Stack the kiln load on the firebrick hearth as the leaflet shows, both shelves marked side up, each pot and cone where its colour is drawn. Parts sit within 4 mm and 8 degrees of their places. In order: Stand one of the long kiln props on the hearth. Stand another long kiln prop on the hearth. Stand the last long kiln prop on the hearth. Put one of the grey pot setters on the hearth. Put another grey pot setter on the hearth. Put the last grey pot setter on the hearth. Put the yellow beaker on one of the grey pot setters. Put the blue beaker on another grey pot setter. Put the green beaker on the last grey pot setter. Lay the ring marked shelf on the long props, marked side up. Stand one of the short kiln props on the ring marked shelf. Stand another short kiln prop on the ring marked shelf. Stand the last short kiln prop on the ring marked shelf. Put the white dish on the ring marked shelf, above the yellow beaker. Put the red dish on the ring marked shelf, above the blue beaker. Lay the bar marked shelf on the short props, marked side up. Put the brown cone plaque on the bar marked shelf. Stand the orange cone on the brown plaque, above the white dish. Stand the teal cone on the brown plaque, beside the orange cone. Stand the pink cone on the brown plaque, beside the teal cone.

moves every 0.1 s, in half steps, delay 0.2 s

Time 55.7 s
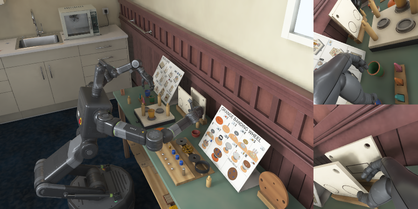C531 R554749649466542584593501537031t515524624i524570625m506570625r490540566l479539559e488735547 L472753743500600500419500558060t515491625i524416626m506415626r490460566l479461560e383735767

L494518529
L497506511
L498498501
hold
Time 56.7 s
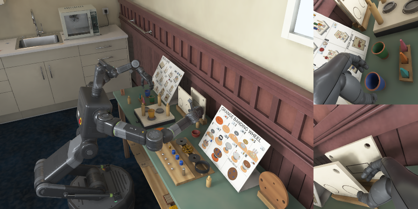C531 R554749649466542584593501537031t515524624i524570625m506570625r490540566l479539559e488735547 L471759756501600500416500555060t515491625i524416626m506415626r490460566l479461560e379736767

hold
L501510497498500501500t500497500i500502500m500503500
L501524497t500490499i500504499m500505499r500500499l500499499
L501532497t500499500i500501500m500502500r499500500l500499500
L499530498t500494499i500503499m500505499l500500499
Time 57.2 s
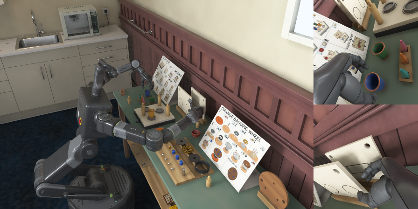C531 R554749649466542584593501537031t515524624i524570625m506570625r490540566l479539559e488735547 L471759755501600500416500555060t515491625i524416626m506416626r490460566l479461560e379736767

L499522498t501481497i499510499m500512498r500499498l500500498
L497514499t500496500i500505500m500505500r500500501l500501500
L499504498t499503501i500504501m500499501r500500501l500500501
Lt500488498i500505500m500506499r500499500l501500500
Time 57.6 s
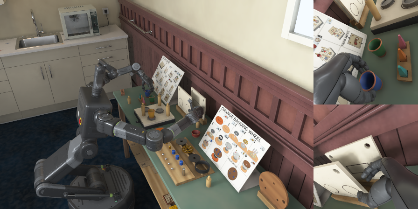C531 R554749649466542584593501537031t515524624i524570625m506570625r490540566l479539559e488735547 L472766755500600499416500555044t516481624i524421625m506423625r490460565l479461559e378738767

Lt502473493i499512497m500513496r500500497l501499498
Lt503468490i499514496m499515495r500500497
Lt502478494i499510498m500510497r500500497l501500497
L498482497t501484497i499509499m500509498r500500497l500500498
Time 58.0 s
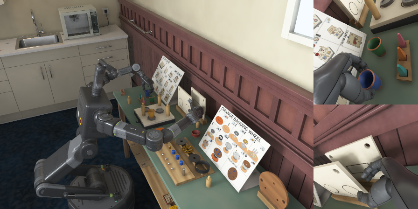C531 R554749649466542584593501537031t515524624i524570625m506570625r490540566l479539559e488735547 L472767755500600499416500555039t515479624i524425625m506425625r490459565l479461558e378738767

L498458497t500489498i499507499m500507499l500500498
L497436488t500492499i499505500m500505500r500500497l500500498
L498426476t500494500i499504500m500504500l500499498e519476501
L498428457t500496500i500503500m500503500r500499497l500499498
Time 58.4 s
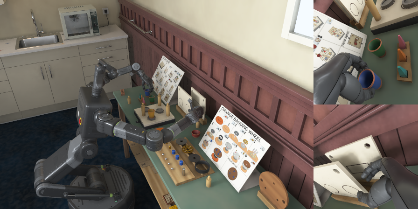C531 R554749649466542584593501537031t515524624i524570625m506570625r490540566l479539559e488735547 L472764755500600499416500555039t515479624i524424625m506425625r490460561l479460555e379738767

L500432440t500496499i500502499m500502499r500499499
L498446420501500502500t500497499r500499500l501500500
L497454400i500501500m500501499r500499502l500500502
L496466386r500500502l500501502
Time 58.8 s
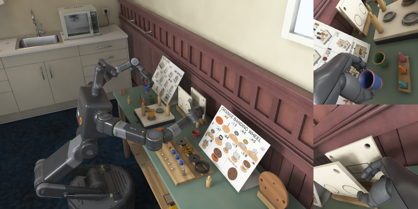C531 R554749649466542584593501537031t515524624i524570625m506570625r490540566l479539559e488735547 L471750748500600500416500555041t515481625i524425625m506425626r490459558l478459553e382733767

L497474379t501492499i499504500m500503499
L497484379t501489498i499506499m500505499r499499499l500500499e544490493
L498490378r500499497l501499498
L497498379t501491499i499505499
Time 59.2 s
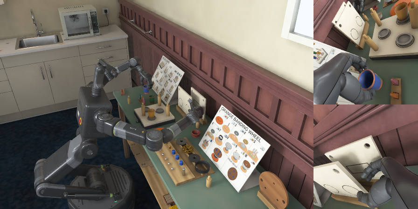C531 R554749649466542584593501537031t515524624i524570625m506570625r490540566l479539559e488735547 L471744727499600500416499554041t515481624i524424625m506425625r490459560l478460555e389732766

L496504377t501493499i500503499r500499497l500499498
L496510382i500503500m500503500
L496514386t500494500r499500500
L497520407t500494499l500500501
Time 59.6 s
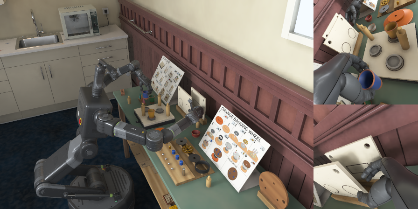C531 R554749648466542584593501537031t515524624i524570625m506570625r490540566l479539559e489735547 L471743703499600500416499555040t515480624i524425625m506425625r490458558l479459553e400730763

L497524435t500495499i499503499
L498520464t500496499i499502499m500502499r500500502
Lt500497500r500501502l501501502
Lt500496500i500502500r500501503l501501502
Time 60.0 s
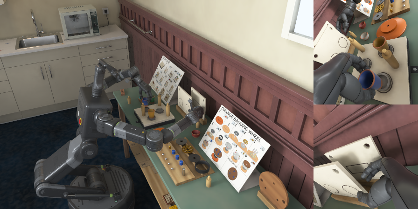C531 R554750648466542584593501537031t515524624i524570625m506570625r490540566l479539559e489735547 L471747684499600500416499555041t515481624i524425625m506425626r490458558l478459553e412731758

Lt500492499i500504500m500503499r500500501
L498498501t500490498m500504499r500499499l500500499
Lt500491499r500499497l500499498
Lt500494499i499503500m500503500
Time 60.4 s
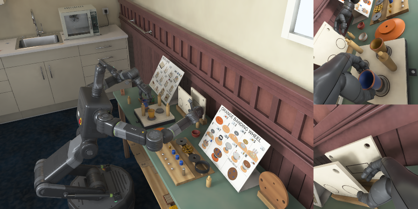C531 R554749648466542584593501537031t515524624i524570625m506570625r490540566l479539559e488735547 L470749682499600500416499555041t515481625i524425625m506425625r490459560l478460555e413731757

Lt500495500i499502500r500500499
L497498502t500496500m500502500r500500501l501500501
Lt500497500i500502500r500501502l501501502
L498498501t500497499r500501503
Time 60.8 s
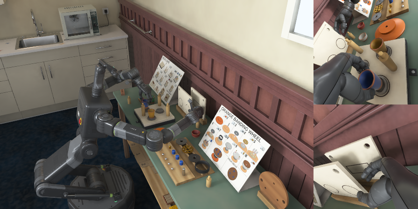C531 R554749648466542584593501537031t515524624i524570625m506570625r490540566l479539559e488735547 L471749682499600500416499555041t515480624i523424626m506425625r490458558l478459553e413731757

Lt500498499i500501499m500501499r500501503l500501502
Li500501500l500501502
L498500501m500501500r500500502l500501502
L498506501501500497500t500494500i500503500m500503500e493500504
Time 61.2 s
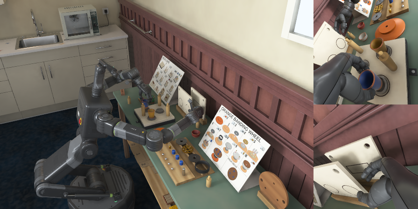C531 R554749648466542584593501537031t515524624i524570625m506570625r490540566l479539559e488735547 L471749682499600500416499555041t515481624i524424626m506425625r490459561l479460555e413732757

L498514501t501489499i499506499m500505499r500500499l501499499
L497518502501500497500t501488499m500506499r500500497l501499498
L497518502t500492499i499504500m500504499
L498512501t500494499i500503500m500503499r500500497l500499498
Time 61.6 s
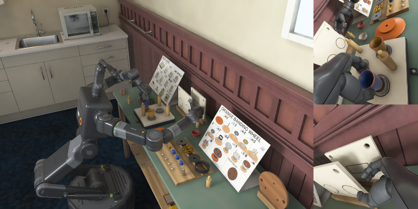C531 R554749648466542584593501537031t515524624i524570625m506570625r490540566l479539559e488735547 L471750683500600500416500555040t515480625i524425626m506425625r490459562l478461556e412732758

L500508500t500496499i500502499m500502499
Lt500499500i500501500m500501500r500500501l500500501
L497502499t501500500i500499500m500499500
Lt500501500i500499500
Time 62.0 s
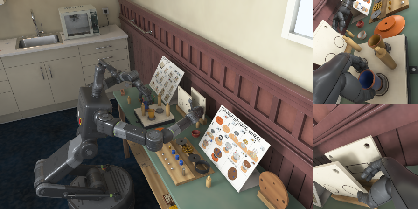C531 R554750648466542584593501537031t515524624i524570625m506570625r490540566l479539559e488735547 L471753683501600500416500555040t515481625i524425626m506425625r490459559l478459554e411733758

Lt500501500i500498500m500498500
Lt500502500i500497500m500497500
Lt500506500i500494500m500494500r500500501
Lt500507500m500494500r500500502l501501502
Lm500496500l501501503
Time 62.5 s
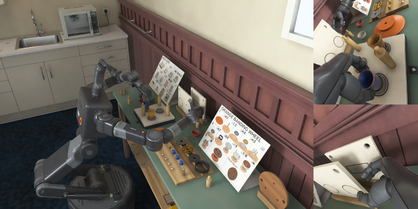C531 R554749648466542584593501537031t515524624i524570625m506570625r490540566l479539559e488735547 L471754683501600500416500555045t515482625i524422626m506423625r490459561l478460555e411734758

L498494501r500500502
L496474500r500500502l500500502
L498456504r500500502l500500502
L501452518r500500502
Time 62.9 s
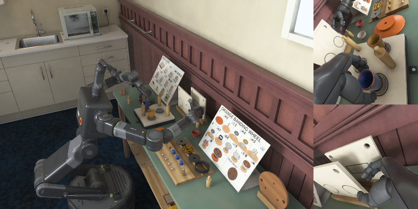C531 R554749648466542584593501537031t515524624i524570625m506570625r490540566l479539559e488735547 L471754683501600500416500555056t515489625i524417626m506417625r490459563l479461558e411734758

L507464540t500502500i500498500m500498500
L512482572r500501501
L518496594
L521510608
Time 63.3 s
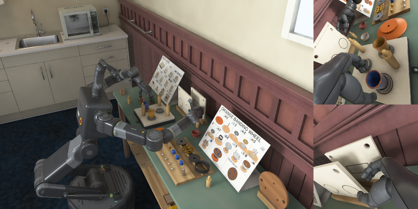C531 R554749648466542584593501537031t515524624i524570625m506570625r490540566l479539559e488735547 L471746686501600500416500555057t515490625i524417626m506417625r490459565l479461560e410730759

L521518608
L521524611
L520530606e459510513
L518536598
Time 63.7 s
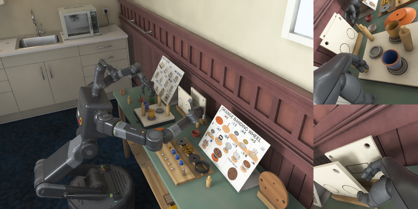C531 R554749648466542584593501537031t515524624i524570625m506570625r490540566l479539559e488735547 L476748706501600500416501555060t515491625i524416626m506416625r490460566l479461560e400733763

L517536585
L511534558
L507530535
L502520515
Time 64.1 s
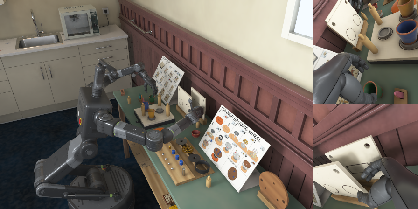C531 R554749649466542584593501537031t515524624i524570625m506570625r490540566l479539559e489735547 L480755725501600500416501555060t515491625i524416626m506416625r490460566l479461560e393735765

hold
hold
hold
hold
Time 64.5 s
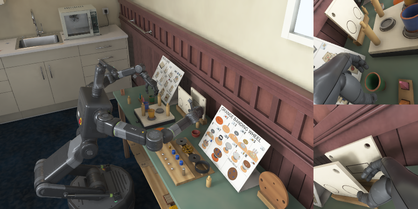C531 R554749649466542584593501537031t515524624i524570625m506570625r490540566l479539559e489735547 L481759730501600500416501555060t515491625i524416626m506416625r490460566l479461560e391737765

hold
L498496497
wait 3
L499510498499500503500t500498500i500502500m500502500
L500524500t500492500i500504500m500504500r500500499l500500499
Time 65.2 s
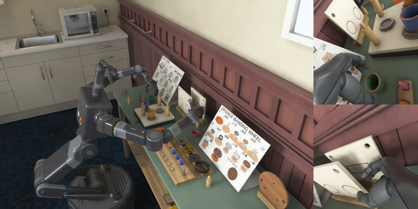C531 R554749649466542584593501537031t515524624i524570625m506570625r490540566l479539559e489735547 L481759730501600500416501555060t515491625i524416626m506416625r490460566l479461560e391737765

L500534500t500499500i500502500m500502500r500499500l501500500
L498532501t500493499i500504499m500504499l500500499
L497524499t501479497i499511499m500511498r500500498l500500498
L497514499t500496500i500504500m500505500r500500501l500500501
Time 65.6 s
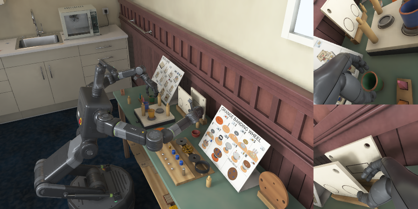C531 R554750649466542584593501537031t515524624i524570625m506570625r490540566l479539559e489735547 L481764730499600500416500555053t515487625i524418626m506418625r490460565l479461559e391738765

Lt500503501i500500501m500500501l500500501
Lt501489498i500506499m500505499r499500500l501500500
Lt502473493i499513498m500512497r500500497l501500497
Lt503467489i498517496m500516495
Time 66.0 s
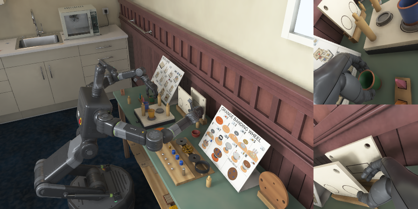C531 R554749648466542584593501537031t515524624i524570625m506570625r490540566l479539559e489735547 L481766730500600500416500555044t515482625i524423626m506422625r490460566l479461560e390740765

Lt502475493i499513498m500513497r500500497l501500497
L498486497t501483496i499510498m500510498r500500497l500500498
L499466494t500488498i499508499m500508499l500500498
L495444480499500498500t500492498i499506499m500506499r500500497l500500498
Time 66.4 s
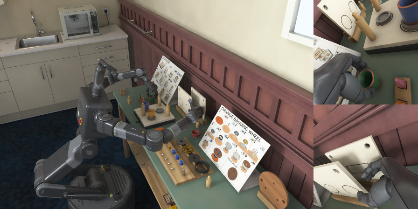C531 R554749649466542584593501537031t515524624i524570625m506570625r490540566l479539559e489735547 L481767730499600500416500555038t515478624i524425625m506424625r490460562l479461556e390740765

L490428455t500494499i499504500m500504499l500499498
L486424432t500495499i499503500m500503499r500499497l500499498
L487426418t500496500i500502500m500502500r500499499e543468491
L492434410t500497500r500498500l500499500e550466487
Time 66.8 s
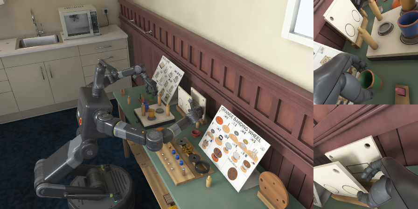C531 R554749649466542584593501537031t515524624i524570625m506570625r490540566l479539559e489735547 L480756724500600499416501555040t515480624i524425625m506424625r490460559l479460553e392737765

L499440403i500502500r500499502l500500502
L512450401i499501500
L523464401t500497500m500501500r500501502l501501502
L539482401r500501502l501501502
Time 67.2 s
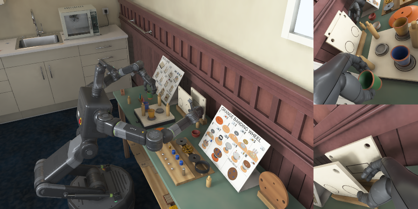C531 R554749648466542584593501537031t515524624i524570625m506570625r490540566l479539559e488735547 L479744706500600500416500555041t515481625i524425626m506424626r490458560l478460554e402731762

L551500405t501498500i500501500r500501502
L559516415m500501499r500500502l500500502
L556528426e564502451
L546532443r499500502
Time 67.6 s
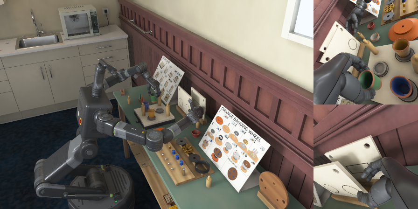C531 R554750648466542584593501537031t515524624i524570625m506570625r490540566l479539559e489735547 L488741687500600500416500555042t515481625i524424626m506424626r491459562l479461556e418728754

L530532464t499498500i500501500l500500501
L516524484
L504512495
Lt500498499
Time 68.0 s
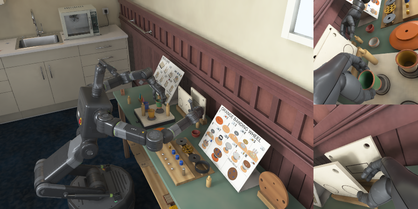C531 R554750648466542584593501537031t515524624i524570625m506570625r490540566l479539559e488735547 L496748677500600500416500555042t515481625i524424626m506424625r490459564l479460558e428729746

L497498502
hold
Lt501496500m500502500
Lt501491499i499504499m500504499r500500499l500500499
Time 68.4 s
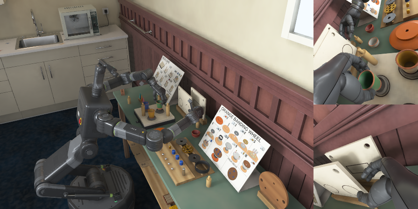C531 R554749648466542584593501537031t515524624i524570625m506570625r490540566l479539559e488735547 L497749677500600500416500555042t515481624i524424626m506424625r490459564l478460558e429730746

Lt501488498i499506499m500506499r500500497l501500498
L498498504t501490498i499505499m500505499
Lt500493499i500503500m500504500r500500497l501499498
Lt500495499m500503499r500500497l500499498
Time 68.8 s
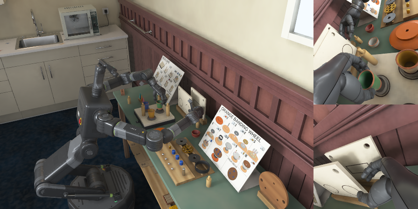C531 R554749648466542584593501537031t515524624i524570625m506570625r490540566l479539559e488735547 L497749677500600500416500555040t515480624i524425625m506424625r490459562l479460557e429730746

Lt500496500i500502500m500502500r500499498
Lt500497499
Lt500498500i500501500m500501500r500500501l500500501
L495504499501500497500r500500502
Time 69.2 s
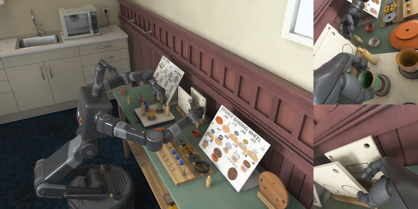C531 R554750648466542584593501537031t515524624i524570625m506570625r490540566l479539559e488735547 L497749677500600500416500555041t515480624i524425626m506424625r490459560l478459554e429730746

L492512498t500498500r500500503l501501502
L492518498501500497500l501501502
L496516500t500498500
L498512501r500501501l500500501
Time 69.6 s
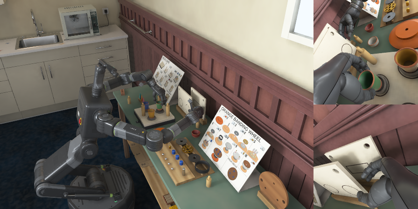C531 R554749648466542584593501537031t515524624i524570625m506570625r490540566l479539559e488735547 L496751677501600500416501555042t515481625i524424626m506424626r490459562l479460556e428731746

L498508501t500499500i500500499m500501500
Lt500499500i500500499m500501500r500499500
L498500501t500501500i500499500m500499500r500499499l500500499
Li500499501m500498500
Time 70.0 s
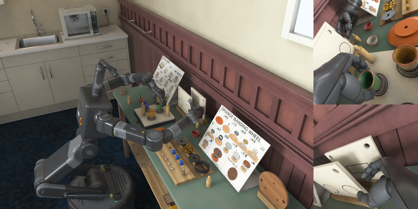C531 R554750648466542584593501537031t515524624i524570625m506570625r490540566l479539559e488735547 L496754677501600500416501555042t515481625i524424625m506424626r490460563l478460557e428733746

Lt500502500i500498501m500497500
Lt500503500i500497500m500497500
Lt500506500i500494500m500495500r500500501l501500501
Lt500506500r500500502l501500502
hold
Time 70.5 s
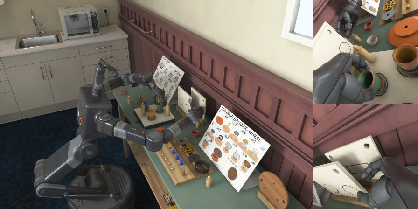C531 R554749648466542584593501537031t515524624i524570625m506570625r490540566l479539559e488735547 L496754677502600500416501555047t515483625i524422626m506421626r490459562l478460556e428733746

L496492500r500500502l500500502
L496472500
L499454503495496499500r500501501
L508450514486486496500r500501501
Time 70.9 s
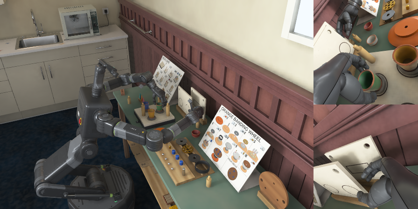C531 R554750648466542584593501537031t515524624i524570625m506570625r490540566l479539559e488735547 L496754677501600500416501555057t515489625i524417626m506417626r490459564l479461558e428733746

L515458526476474495500
L522464538465464492500
L526470545460456491500t500497500i499503500m500504500
L528474548457454490500t500491500i499509500m500510500
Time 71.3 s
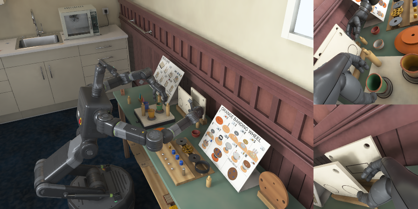C531 R554749648466542584593501537031t515524624i524570625m506570625r490540566l479539559e488735547 L498745678504600492412507547057t515489625i524417626m506417626r490460566l479461559e427731748

L529476550456452488500t500489500i500511500m500512500e461526525
L532480551456452488500t500490499i500506499m500506499
L533484553458454487500t500496499i500506499m500504499
L534490554456454488500t500501500i500503500
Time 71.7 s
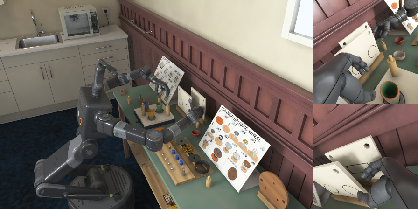C531 R554750648466542584593501537031t515524624i524570625m506570625r490540566l479539559e488735547 L504740687516593467403522514042t515482625i523425626m506426626r490460566l479461559e419736753

L537496555455454487500t501491498i499508499m500507499r500500499l500500499
L541502550455454487500t500499500i500501500m500501500r500500501l500500501
L549508543456456488500t500490498i500505499m500504499r500500499l501500500
L563514533456460488500t499503501i501497501m500498501r500500501
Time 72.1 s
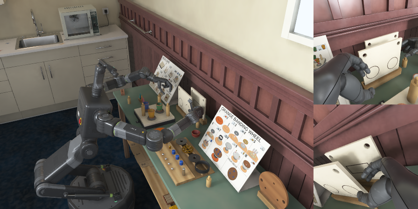C531 R554749648466542584593501537031t515524624i524570625m506570625r490540566l479539559e488735547 L512737696536578450407528476031t515477624i523431625m506430625r490460566l478461559e413743755

L572520520462468490500i500498500m500498501
L564522507473478493500
L546516499485486497500e528520472
L520506495495494499500
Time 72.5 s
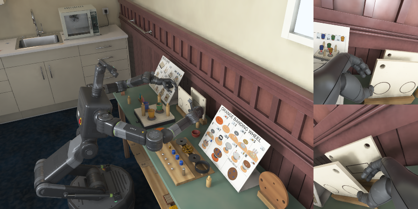C531 R554749648466542584593501537031t515524624i524570625m506570625r490540566l479539559e488735547 L525739703556559442420522445028t515474624i524431625m506431625r490460566l479461559e415753751

hold
L497498499
hold
hold
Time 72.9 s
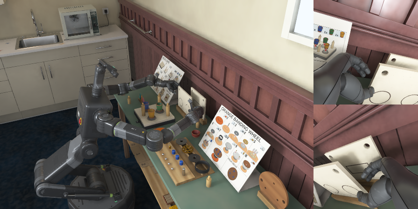C531 R554749648466542584593501537031t515524624i524570625m506570625r490540566l479539559e488735547 L531741703560554441423519439031t515476624i523431625m506430625r490460566l479460559e419755747

Le498486508
Le494466517
Le492450526
Le493448523
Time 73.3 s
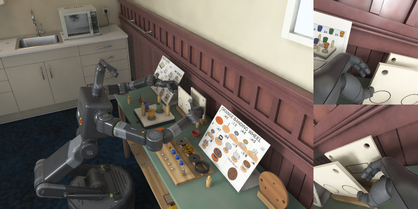C531 R554750648466542584593501537031t515524624i524570625m506570625r490540566l479539559e488735547 L532742703560554442423519439031t515476624i523431625m506430625r490460566l479460559e419755748

L498498501e493448520
Le494446517
Le495460512
hold
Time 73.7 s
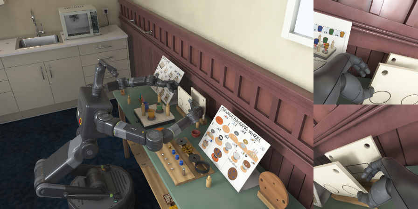C531 R554749648466542584593501537031t515524624i524570625m506570625r490540566l479539559e488735547 L532741703560554442423520439031t515476624i523431625m506430625r490460566l479460559e417745752

hold
hold
R493502511 L501504490
R488508523t500502500i500498500m500497500 L507512480499500498500t500497500i500502500m500503500
R484512532t500504500i500496500m500495500 L509518472t500495500i500504500m500505500
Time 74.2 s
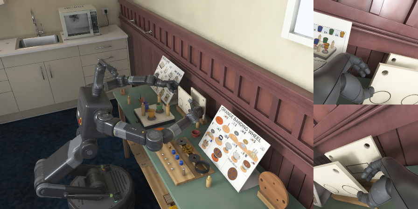C531 R554750648466542584593501537031t515524624i524570625m506570625r490540566l479539559e488735547 L532742703560554442423519439031t515476624i523431625m506430625r490460566l479460559e416740754

R486512531i500496500 L510518473
R486508524t499500500i500499500m500499500 L506514478500500500500t500497499i500501500m500502499
R490504515t500510498i499495499m500495498r500500499l500500499 L503508485t501485496i499506498m500507497r500500498l500500499
R495500507t500501500i500498500m500499500r500500501l500500501 Lt500498500i500501500m500502500r500500499l500501500
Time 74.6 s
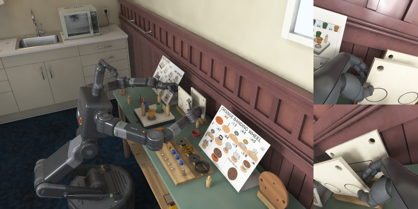C531 R552752654466542584593501537024t515527624i524567625m506566625r490540566l479539559e489736549 L533745698561554441423520439023t515472624i523434625m506434625r490460566l479460559e419743752

Rt501506499i500497499m500496499r500500499l500501500 Lt501490497i500505499m500506498r500500498l500500499
R498498501t502516495i499492498m500492497r500500498l500501498 Lt501492497i500504499m500505498r500500497l500500497
Rt500501500i500499500m500499500r499500500l501500500 Lt501488497i499506499m499506498
Rt501511497i499494499m500495499r500500499l500500499 Lt502479491i498511496m499511495r500500497
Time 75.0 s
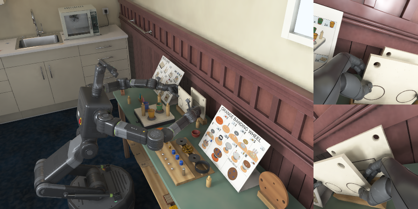C531 R551753656466542584593501537017t515531623i523564625m506563625r490540566l479539559e490736550 L534746697561554441423519439012t515465623i523437624m506438624r490460565l479461559e420744750

Rt502523490i499489496m499489495r500501498l500500498 Lt504469484i498516494m499517492r500500497l501499498
Rt504533482i498483493m499483492r500500497 Lt505469483i498516493m499518491l501499498
Rr500500497l501500498 Lt505469483i498518493m499519491r500500497l500499498
Rt504533481i497482492m499482491r500500497l501501498 Lt505468482i497519492m498520490l500500498
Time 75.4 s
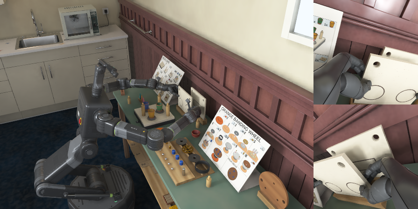C531 R551753656466542584593501537005t516539622i523559624m506559624r490540564l479540558e490736550 L534746696560554441423519439005t515460622i523440624m506440624r490460561l479460555e420744750

Ri497481492l501501498 Lm502520490r500499497l500500498
Rr500500497l500500498 Li498518492l500499498
Rr500501497l500500498
hold
